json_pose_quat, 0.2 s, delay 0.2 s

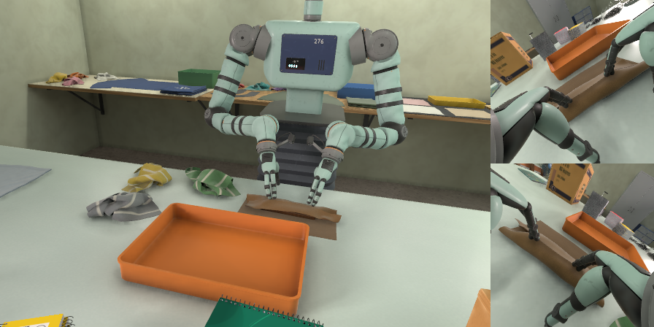R 395 -37 37, 0 27 -96, 100 0 0, 81, tips 13 -10 103, 18 89 104, 4 90 105. L 394 75 36, 0 -28 -96, -100 0 0, 81, tips 13 10 103, 18 -89 104, 3 -89 105. Base. Camera 1283 77 470, -90 -22 -37, -25 97 3
{"right": {"position": [0.395, -0.037, 0.037], "rotation": [0.096, -0.702, -0.699, -0.097], "gripper": 0.081, "thumb": [0.013, -0.010, 0.103], "index": [0.018, 0.089, 0.104], "middle": [0.004, 0.090, 0.105]}, "left": {"position": [0.394, 0.075, 0.036], "rotation": [0.098, 0.701, -0.700, 0.099], "gripper": 0.081, "thumb": [0.013, 0.010, 0.103], "index": [0.018, -0.089, 0.104], "middle": [0.003, -0.089, 0.105]}, "base": [0.000, 0.000, 0.000]}

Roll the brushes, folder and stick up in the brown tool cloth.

{"right": {"position": [0.412, -0.038, 0.036], "middle": [0.004, 0.089, 0.105]}, "left": {"position": [0.410, 0.075, 0.033], "rotation": [0.100, 0.701, -0.699, 0.097]}, "base": [0.000, 0.000, 0.001]}
